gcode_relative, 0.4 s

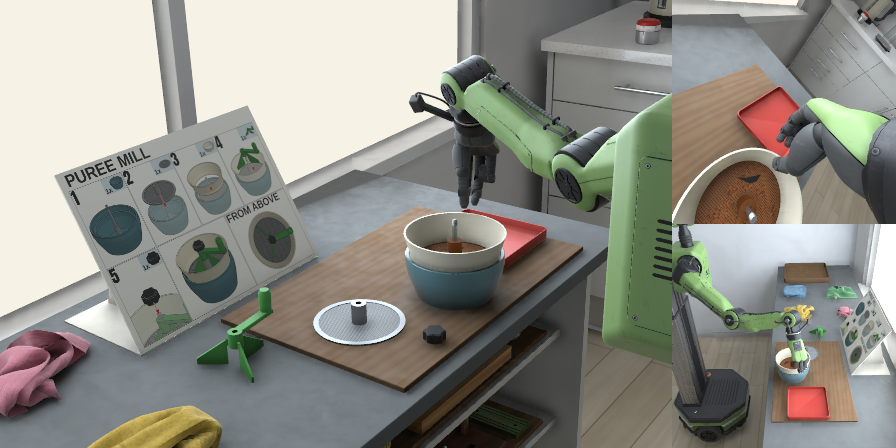R 612 -497 144, -7 22 -97, 29 -93 -23, 24, tips 15 27 124, 23 66 126, 6 66 125, -10 40 66. Base. Camera -189 808 764, 59 -70 -40, -78 -62 -5

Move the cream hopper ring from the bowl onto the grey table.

G91 G1 X-1.0 Y0.5 Z-7.7 A-0.1 B0.1 C-0.6 S13.8
M100 (thumb) -0.2 4.9 0.0
M100 (index) 0.7 -7.9 -1.0
M100 (middle) 0.0 -5.1 0.0
